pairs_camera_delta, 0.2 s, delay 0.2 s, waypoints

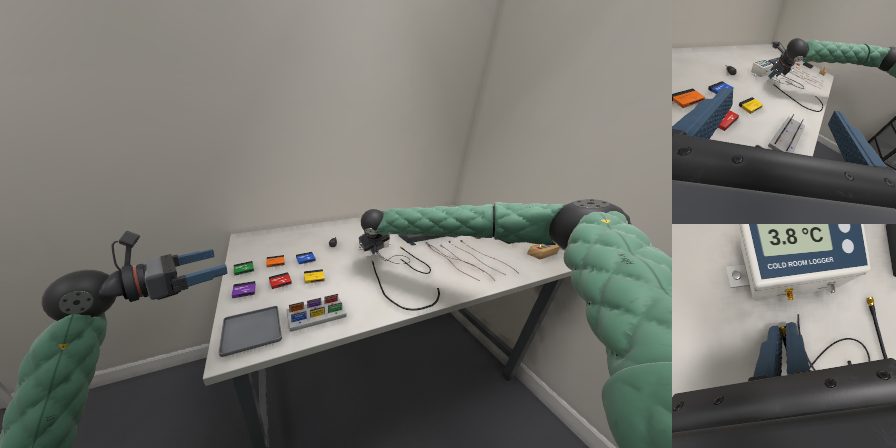R 162 108 948, 16 56 82, 89 -43 12, 7. L -281 87 522, 77 -18 61, 64 19 -75, 110. Camera 522, 0 -91 -41

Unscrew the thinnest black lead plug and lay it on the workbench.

R: position x=+0 y=+18 z=+3 rotation rx=-9.7 ry=-7.0 rz=+16.8 grip=-7 | L: position x=-1 y=+0 z=+0 rotation rx=+0.1 ry=+0.0 rz=+0.0
